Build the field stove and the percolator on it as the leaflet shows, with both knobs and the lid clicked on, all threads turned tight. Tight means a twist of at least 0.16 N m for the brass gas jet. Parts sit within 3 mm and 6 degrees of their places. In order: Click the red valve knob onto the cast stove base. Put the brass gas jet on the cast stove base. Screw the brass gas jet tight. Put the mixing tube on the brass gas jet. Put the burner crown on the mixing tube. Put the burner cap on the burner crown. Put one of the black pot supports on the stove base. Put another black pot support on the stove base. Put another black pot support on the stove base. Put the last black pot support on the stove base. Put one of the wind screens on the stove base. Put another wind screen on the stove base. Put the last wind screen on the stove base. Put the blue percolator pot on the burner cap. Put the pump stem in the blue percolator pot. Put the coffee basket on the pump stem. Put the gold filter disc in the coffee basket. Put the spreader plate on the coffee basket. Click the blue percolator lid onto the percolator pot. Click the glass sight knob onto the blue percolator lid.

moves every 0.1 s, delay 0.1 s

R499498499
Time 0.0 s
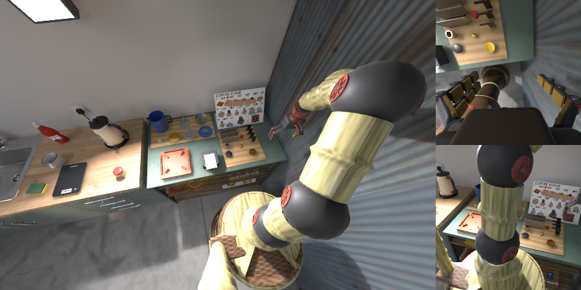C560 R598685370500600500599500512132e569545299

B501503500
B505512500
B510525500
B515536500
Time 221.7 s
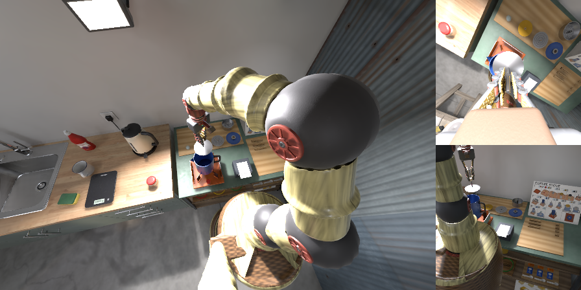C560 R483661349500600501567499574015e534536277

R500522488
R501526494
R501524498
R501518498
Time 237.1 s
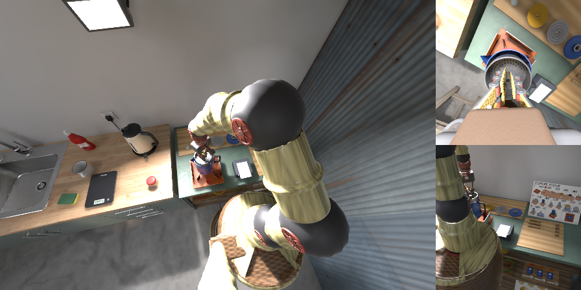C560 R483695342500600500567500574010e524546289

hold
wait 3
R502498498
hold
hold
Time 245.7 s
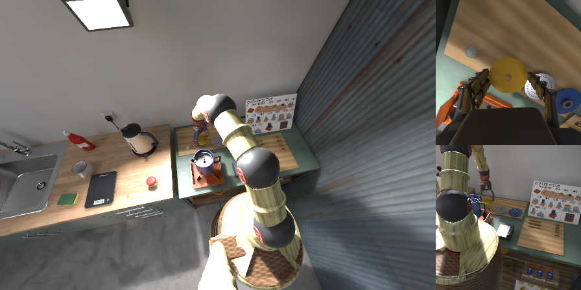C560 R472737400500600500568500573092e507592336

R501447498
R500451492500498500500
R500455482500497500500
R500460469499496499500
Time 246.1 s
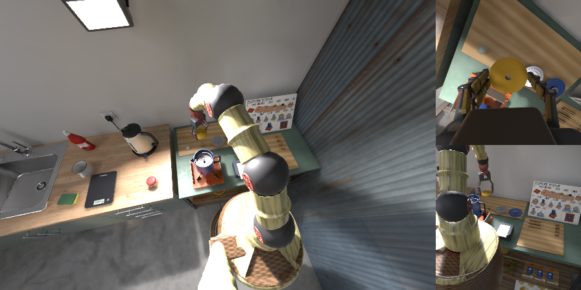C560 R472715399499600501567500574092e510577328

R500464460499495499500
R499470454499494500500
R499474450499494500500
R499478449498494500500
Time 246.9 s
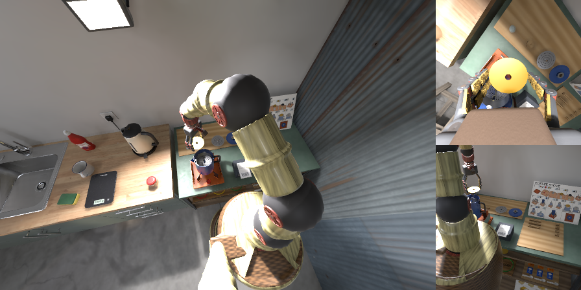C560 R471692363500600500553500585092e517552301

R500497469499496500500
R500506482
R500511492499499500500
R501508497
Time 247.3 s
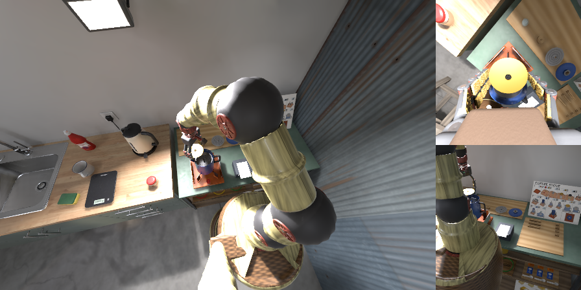C560 R470691351500600500548500587092e518548294

hold
hold
hold
hold
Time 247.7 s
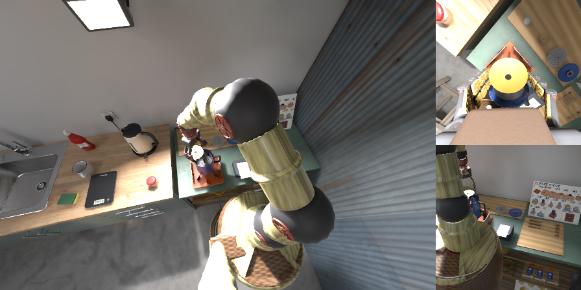C560 R471693349500600499548501588092e518549294

hold
R500499500
hold
hold
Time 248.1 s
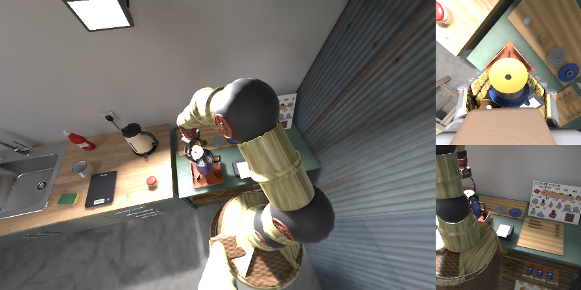C560 R470693350500600499548501588092e517549294

R502498499
hold
hold
R506499496
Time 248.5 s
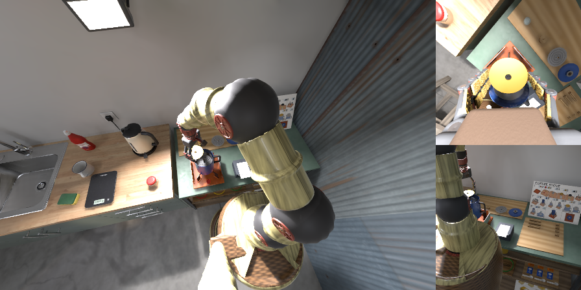C560 R470693350500600499548501588092e517549294

R512500493
R519500489
R523499487
R523499487
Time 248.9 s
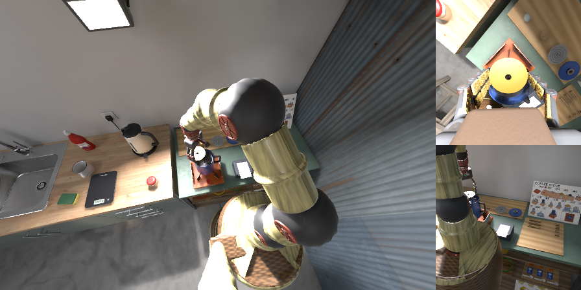C560 R475694347500600499548501588092e520548292

R519500488499500499500
R513502492
R506503497
R503502498
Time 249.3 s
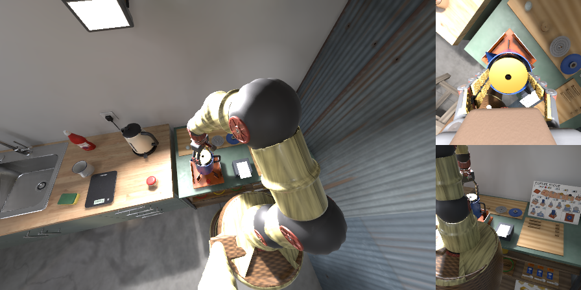C560 R482695343500600499548501588092e523546290

hold
hold
hold
hold
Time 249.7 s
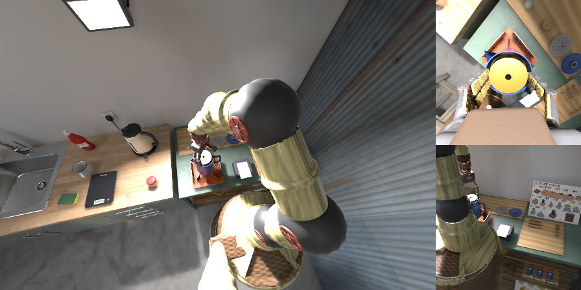C560 R483695343501600499548501588092e523546290

hold
R502498499
hold
hold
hold
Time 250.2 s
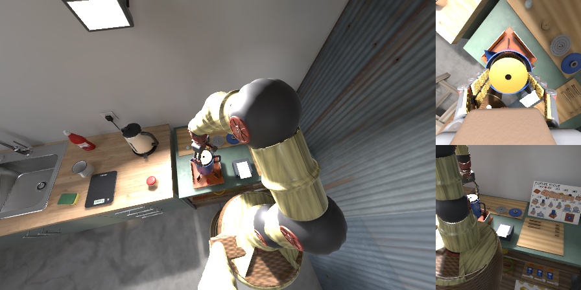C560 R483695343501600499548501588092e523546290

hold
R500498499
hold
R501499499500500501510
R501499499500500501509
hold
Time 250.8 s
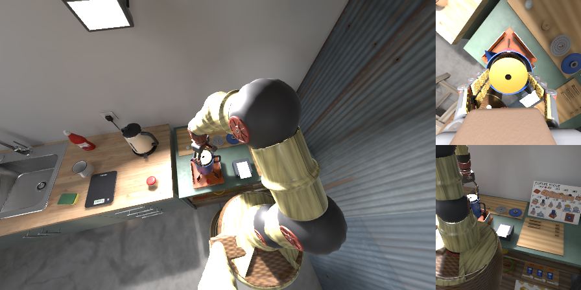C560 R483695343500600499548501588092e523546290

hold
hold
hold
hold
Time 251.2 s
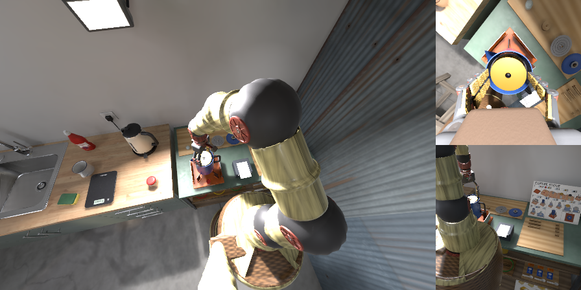C560 R483695343500600499548501588099e523546290

hold
hold
hold
R502495498502500501500
R503491497504500502500
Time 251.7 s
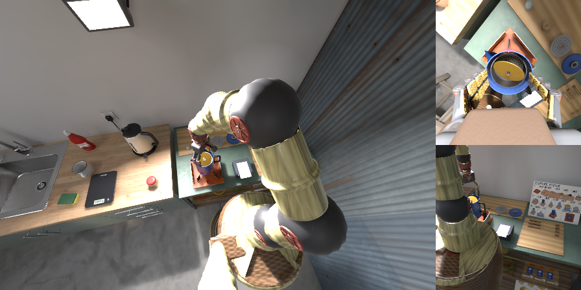C560 R483695343500600499548501588101e523546290

R503490496504500502500
R503491496504500502500
hold
hold
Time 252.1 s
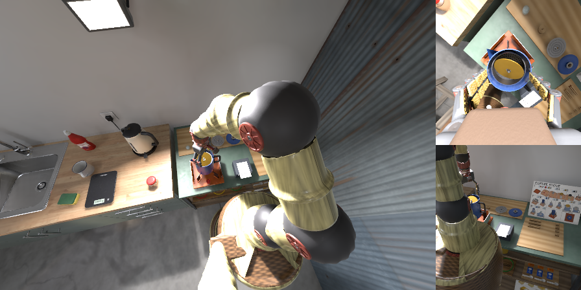C560 R483692342497600505548497588101e526544286

hold
R501498500500500500460
R502498499500500500460
R502498498500500500460
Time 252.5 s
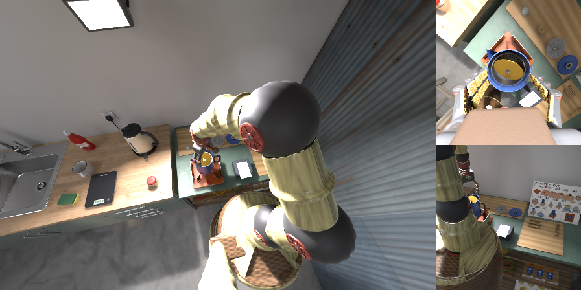C560 R483692342497600505548497588101e527543285

hold
R501498499500500500460
R501498499500500500460
R501499499500500500460
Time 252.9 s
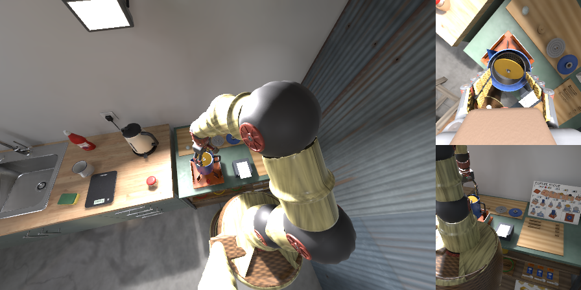C560 R483692342497600505548497588082e527543285

R501499499500500500460
R501498499500500500461
hold
hold
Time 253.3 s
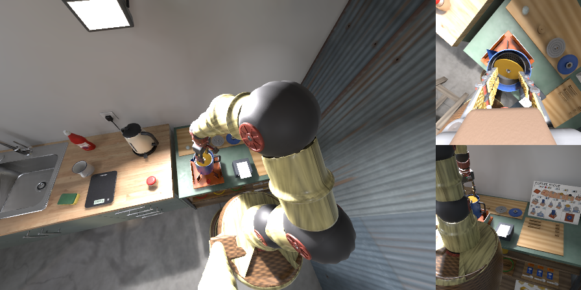C560 R483692342497600504548497588046e527543285

hold
hold
hold
R502500499
R502505499
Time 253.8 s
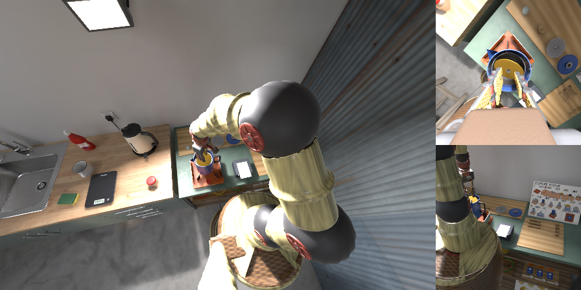C560 R483692342497600504548497588030e527543285

R501511499
R501513499
R501512499
R501508499
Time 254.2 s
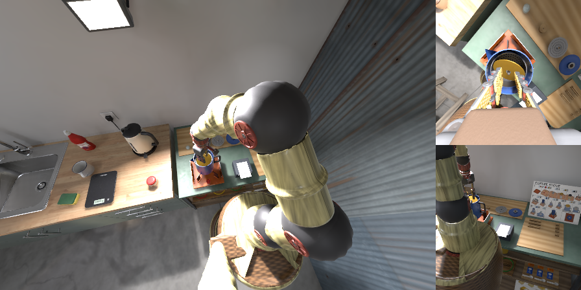C560 R483697342497600504548498588030e525545288

R502505498
R501502499
R500501501
R499500502
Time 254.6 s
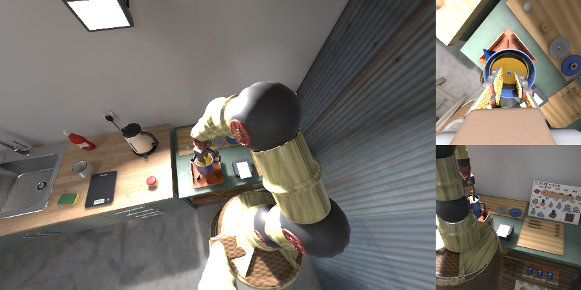C560 R483700342497600504548497588030e523547289

R500500502
R500499502
R500499501
hold
